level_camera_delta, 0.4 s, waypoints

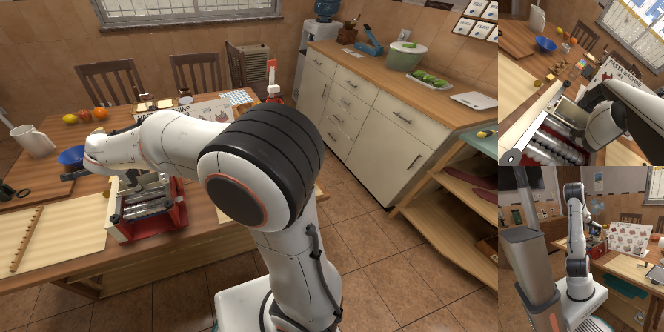R -381 561 460, -2 100 3, -34 -3 94, 35, tips 22 37 176, 34 93 178, 9 93 177, -15 61 80, -31 60 72. Base. Head -18 46. Camera 725, 0 72 70, 100 0 0

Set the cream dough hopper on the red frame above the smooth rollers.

R501503499500500500486t500501500i500499500m500500500r500500500l501499501 B500500499 E501500
